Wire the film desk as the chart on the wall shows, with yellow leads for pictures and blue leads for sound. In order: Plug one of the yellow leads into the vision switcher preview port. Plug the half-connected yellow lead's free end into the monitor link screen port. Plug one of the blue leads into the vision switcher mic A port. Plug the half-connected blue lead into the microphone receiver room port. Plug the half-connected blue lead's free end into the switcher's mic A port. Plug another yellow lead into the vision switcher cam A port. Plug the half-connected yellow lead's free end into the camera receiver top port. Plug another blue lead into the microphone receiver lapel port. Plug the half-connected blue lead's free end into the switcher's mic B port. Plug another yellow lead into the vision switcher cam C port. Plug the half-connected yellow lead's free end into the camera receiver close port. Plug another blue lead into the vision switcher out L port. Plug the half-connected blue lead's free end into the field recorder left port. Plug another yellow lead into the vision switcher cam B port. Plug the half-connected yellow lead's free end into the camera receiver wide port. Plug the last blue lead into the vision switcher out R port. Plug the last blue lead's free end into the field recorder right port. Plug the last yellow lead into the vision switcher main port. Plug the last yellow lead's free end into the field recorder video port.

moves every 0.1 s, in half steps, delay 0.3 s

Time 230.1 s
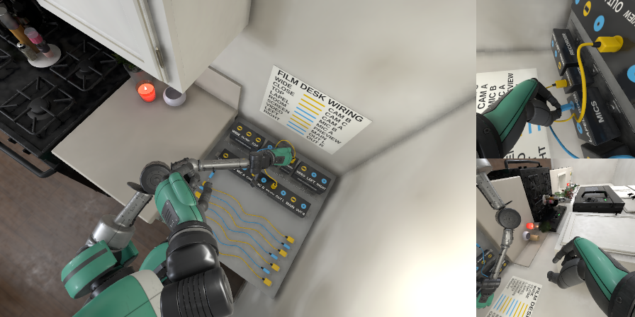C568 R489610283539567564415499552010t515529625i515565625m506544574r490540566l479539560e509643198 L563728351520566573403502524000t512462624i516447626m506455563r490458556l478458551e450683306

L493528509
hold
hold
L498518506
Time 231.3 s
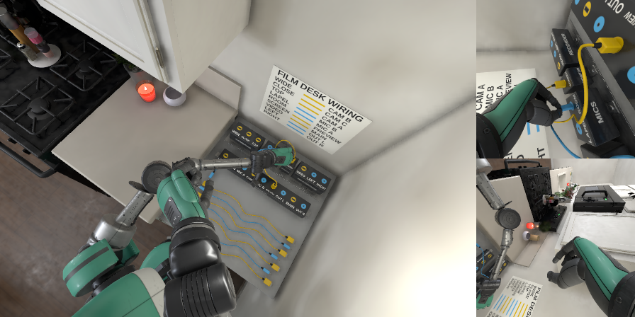C568 R490610284539567564415499552010t515529625i515565625m506544574r490540566l479539560e509643198 L564729351518567572403501523000t515462624i517447626m506455563r490457556l478458551e450683306

Lt500509500i499490499m500500503r500501504l500501503
Lt500506501i499492500m500500502
Li499497500m500500502r500500502l500500502
Li500499500m500500502l500500502
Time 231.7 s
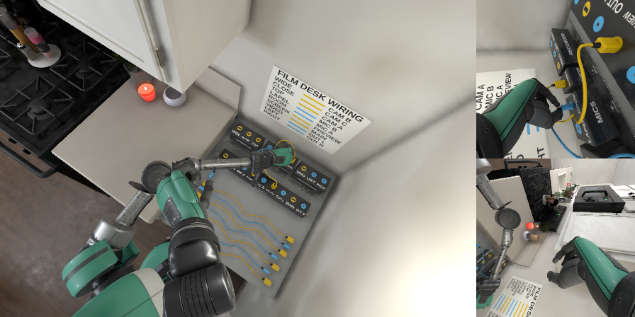C568 R489610284539567564415499552010t515529625i515565625m506544574r490540566l479539560e509643198 L563729351518567572403501523004t515467624i516440625m506456570r490459562l478460555e450683306

L500498498m500500502r500500502
L497492488r500500502l501500502e498486498
L494486475e492476497
L491476467m500501501
L491472469l500501501
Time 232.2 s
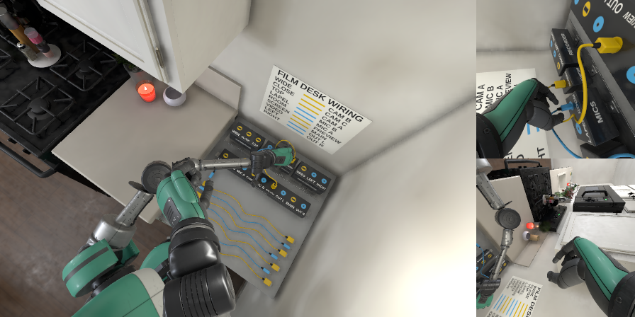C568 R490610284539567564415499552010t515529625i515565625m506544574r490540566l479539560e509643198 L563729351518567572403501523011t515471625i515435625m507456573r490459565l478460558e450683306

L492472473
L496478480502500502500
L499486488
hold
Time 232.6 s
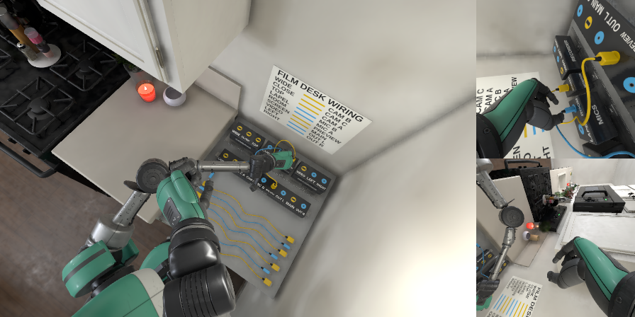C568 R489610284539567564415499552010t515529625i515565625m506544574r490540566l479539560e509643198 L562725345518567572403501523010t515471625i515435625m507457574r490459566l479461560e448677306

hold
hold
L484492499490502503500
L466482497479504508500
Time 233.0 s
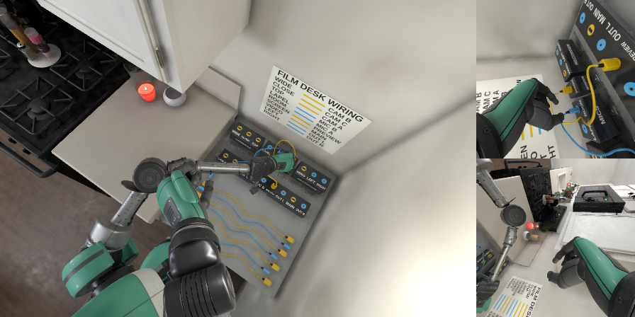C568 R490610284539567564415499552010t515529625i515565625m506544574r490540566l479539560e509643198 L561721342517567573403500523010t515471625i515435625m507457574r490459566l478461560e447675305

L444474495473506512500
L426474492469508513500
L412474491465510515500
L407478488465510515500e430500526
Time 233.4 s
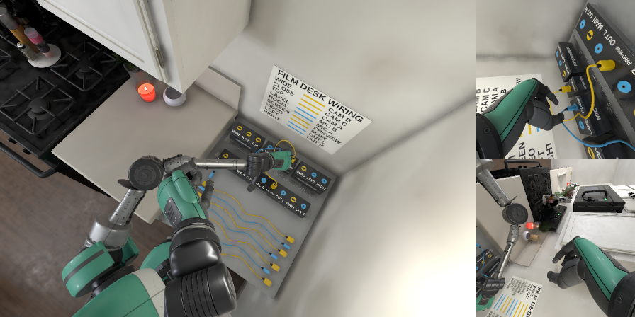C568 R490610284539567564415499552010t515529625i515565625m506544574r490540566l479539560e509643198 L557719342516574566403498525010t515471625i515435625m507457574r490459566l478461560e444675307

L403486488465508515500e432502522
L403494488465508515500e432512520
L401504488462508517500e438520519
L403508488464508517500e441522515
